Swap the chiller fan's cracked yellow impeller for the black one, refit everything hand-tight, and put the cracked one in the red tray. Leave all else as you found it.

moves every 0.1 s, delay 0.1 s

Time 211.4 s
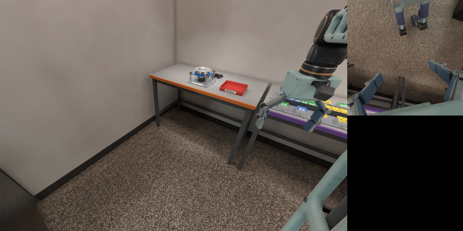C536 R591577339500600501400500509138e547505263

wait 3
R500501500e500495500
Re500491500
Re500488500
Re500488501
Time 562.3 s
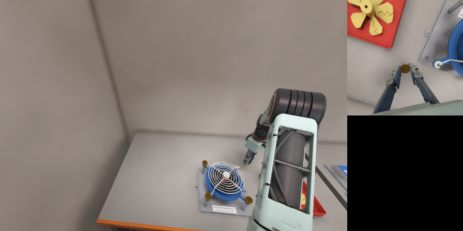C536 R608671379501600500421501438027e574547321

R479468489499441501500
R479469489499442501500
R479468489500441501500
R480471489500441501500
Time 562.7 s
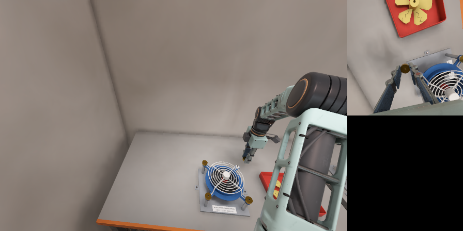C536 R599657373501600500498500400027e575534309

R482473490499441501500
R484478491499441501500
R486485493499443501500e503491485
R490497495500451501500e510499490
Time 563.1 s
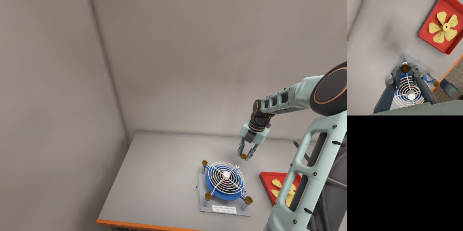C536 R592646369500600500576500435027e576526299

R494507497500462500500e520507493
R498508498500479500500e517508496
R499503500500493501500
hold
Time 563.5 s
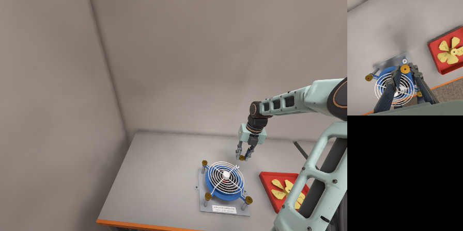C536 R589647368500600500597500477027e582527296

hold
R501515500e509508504
R501529500e518517507
R500533501e520520508
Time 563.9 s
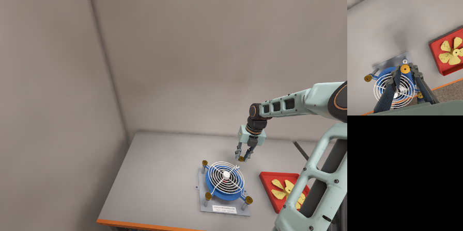C536 R590652368500600500597500477027e584529297

R499527501e513516508
R499519500e506510507
R500512500e502506504
Re500502502
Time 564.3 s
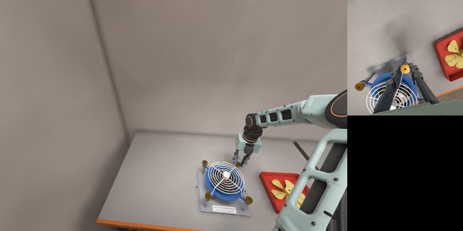C536 R589662368500600500597500476027e590536300

hold
R500500500
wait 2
R500502500
R500503500500504499500
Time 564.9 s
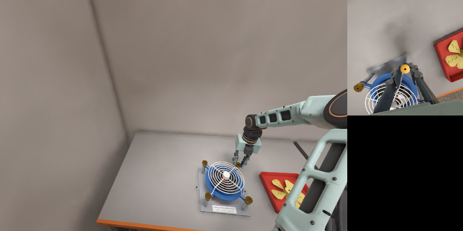C536 R589663368500600500597500476027e590537301

R500504500500525499500
R500504499500547500500
R500504499500558499500
R500504499500560499500
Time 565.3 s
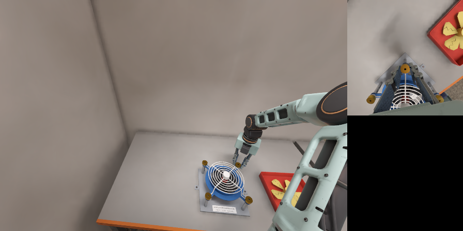C536 R589663368500600500576500435027e587535302

R500504499500561500500
R500504499499560500500
R500503499499560499500
R500503499500561499500
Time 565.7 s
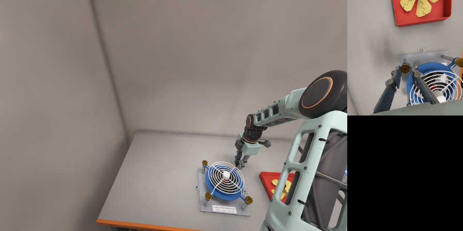C536 R589663368500600500497500400027e579533306

R500503499500561500500
R500503500499561500500
R500503500499561499500
R500503500500560499500
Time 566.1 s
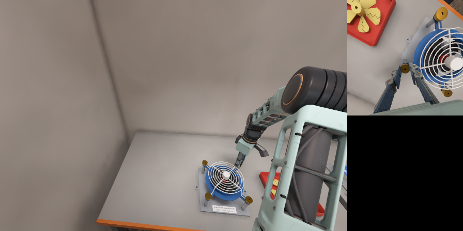C536 R589663368500600500420500440027e570531309

R500503500500561499500
R500503500500561499500
R501503500500560499500
R501503500500561499500
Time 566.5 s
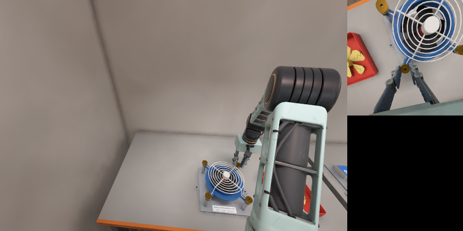C536 R589663368500600500403500526027e562531312

R501503500500560499500
R501503500500561499500
R501503500500561499500
R501503500499560499500
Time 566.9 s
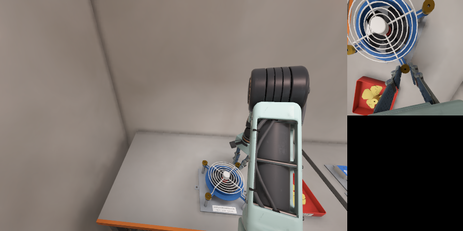C536 R589663368500600500460499592027e554532316

R501502500499560499500
R501502499500560499500
R501502499500561499500
R501502499499562499500
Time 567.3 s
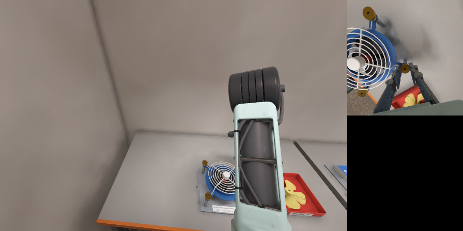C536 R589663368499600501546500589027e546535319

R501502499499561499500
R501502499499560499500
R501502499499561499500
R501502499499557499500
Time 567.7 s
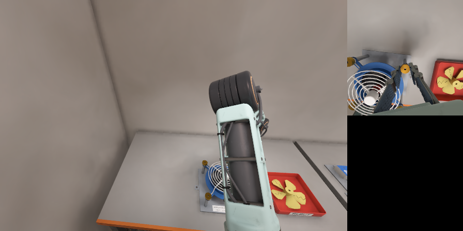C536 R589663368499600500598500520027e538539323

R501502499499536499500
R500502499499513499500
hold
hold
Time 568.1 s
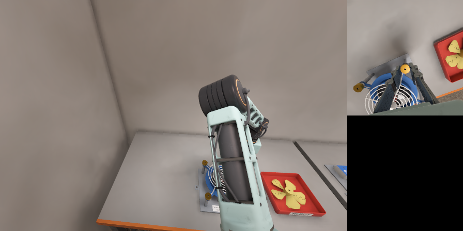C536 R589664368500600500597500477027e533542325

R500502499500500500510
R500502499500500500508
hold
R500502499499500499500
hold
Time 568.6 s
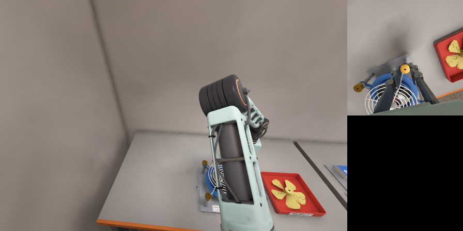C536 R589664368500600501597501477027e533542325

hold
hold
hold
R500500500500496500500
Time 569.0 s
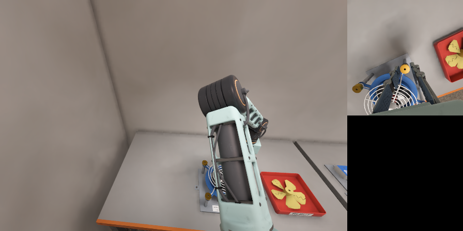C536 R589664368500600500597500477035e532542325

R500500500500476500500
R500500500500453501500
R500499500500442501500
R501499500500440500500
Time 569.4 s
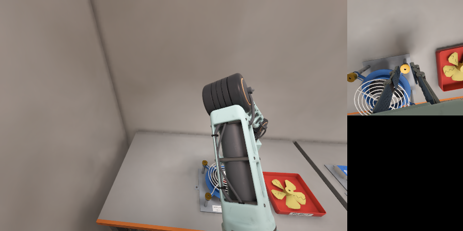C536 R589664368500600500599500512035e536540323

R500500501500441500500
R500500501500441501500e516493494
R500500500499440501500
R500500500500440500500
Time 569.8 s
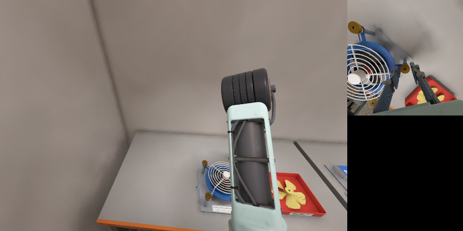C536 R589664368500600500552500585035e543536320

R500500500500440500500
R500500499500441501500
R500500500500440501500
R500500500500440501500
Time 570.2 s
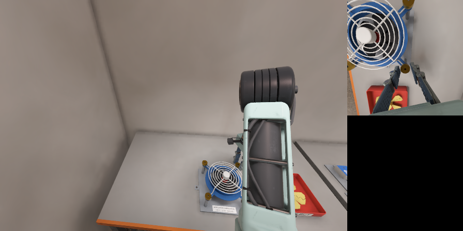C536 R589664368500600500466500594035e552533317

R500500500500441500500
R500499500500441500500
R500500499499440500500
R500500500499440501500
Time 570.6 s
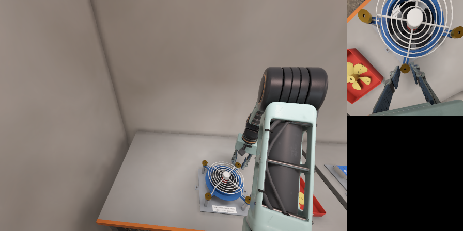C536 R589664368500600500405500532035e560531313

R500500500500440501500
R500500500500440501500
R500500500500441500500
R500500500500440500500
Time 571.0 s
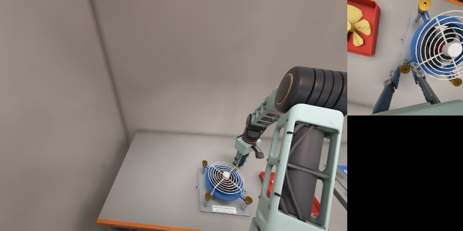C536 R589664368500600500416500446035e568531310

R500500499500440501500
R500500499500441501500
R500501500500441500500
R500500500500441500500
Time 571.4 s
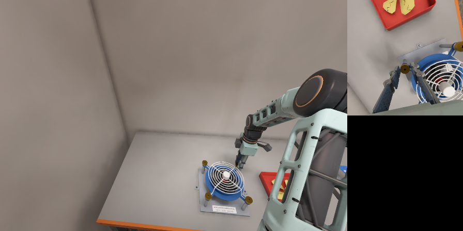C536 R589664368500600500490500400035e577532306

R500500500500441500500
R500500500500440501500
R500500500499440501500
R500500500500445500485
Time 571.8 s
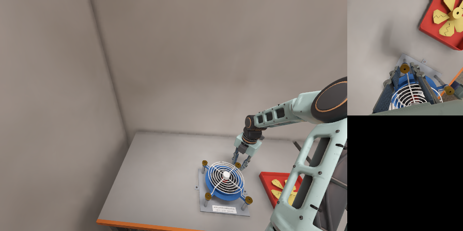C536 R589664368500600500572500430035e585535302

R500500501500465500500
R500500500
hold
hold
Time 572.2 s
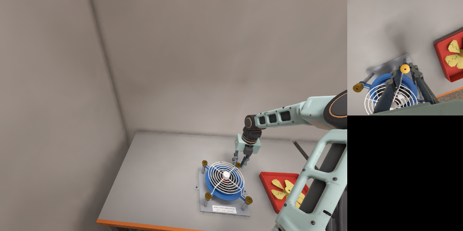C536 R589663368500600500597500477027e590537301

R501501500500500500500
R501501500500504500492
R501501500500525500500
R501501500500548500500
